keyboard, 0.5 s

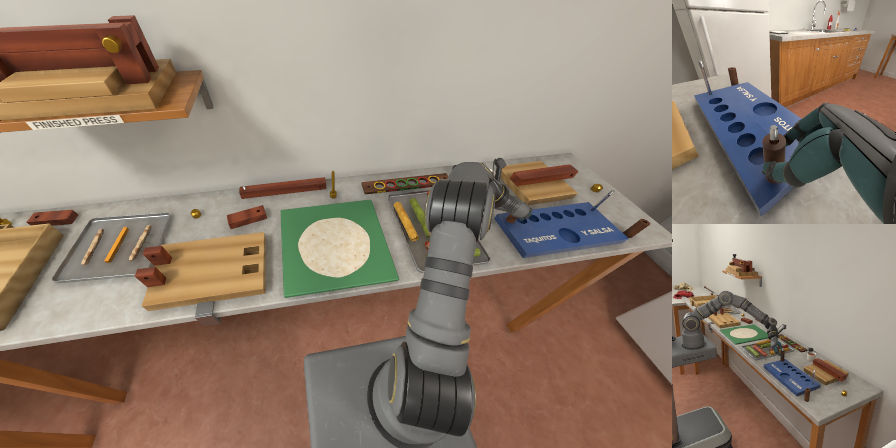R 519 561 516, 53 73 43, 63 -1 -77, 10, tips 13 23 104, 13 55 105, 5 37 54. Base. Head -10 50. Camera 630, 0 77 64, 100 0 0

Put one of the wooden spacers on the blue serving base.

> f3 x1 thumb -1 -6 1 index 0 5 1
